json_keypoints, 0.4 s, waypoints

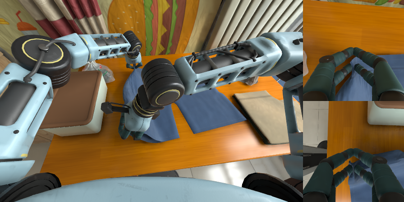R 259 79 157, -7 44 -89, 99 14 0, 0, tips 19 -5 131, 19 5 132, -19 7 129, -19 -7 129. L 701 107 69, 49 10 -86, 20 -98 0, 0, tips 19 5 131, 19 -5 132, -19 -8 130, -19 9 129. Base. Head 0 55. Camera 126 0 508, 57 0 -82, 0 -100 0
{"right": {"points": [266.8, 25.9, 264.1, 249.0, 77.6, 156.8, 268.8, 80.5, 156.8], "thumb": [18.6, -4.6, 131.0], "index": [18.6, 4.6, 132.4], "middle": [-18.6, 7.2, 129.2], "ring": [-18.6, -6.8, 129.4]}, "left": {"points": [642.3, 94.6, 172.3, 703.4, 97.3, 68.6, 699.3, 116.9, 68.6], "thumb": [18.6, 4.6, 131.1], "index": [18.6, -4.8, 131.9], "middle": [-18.6, -7.9, 130.2], "ring": [-18.6, 8.6, 129.4]}, "base": [0.0, 0.0, 0.000], "head": [0.001, 0.961]}

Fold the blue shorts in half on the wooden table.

{"right": {"points": [275.8, -11.2, 305.6, 259.1, 37.7, 196.8, 278.9, 40.4, 196.8], "thumb": [18.6, 19.0, 116.2], "index": [18.6, -31.5, 105.7], "middle": [-18.6, -21.5, 110.3], "ring": [-18.6, 21.8, 109.6]}, "left": {"points": [643.9, 87.6, 187.3, 703.3, 89.3, 82.6, 699.4, 108.9, 82.6], "thumb": [18.6, -18.8, 116.5], "index": [18.6, 30.7, 106.1], "middle": [-18.6, 23.2, 109.1], "ring": [-18.6, -21.1, 110.5]}, "base": [0.7, 0.8, -0.001], "head": [-0.002, 0.960]}
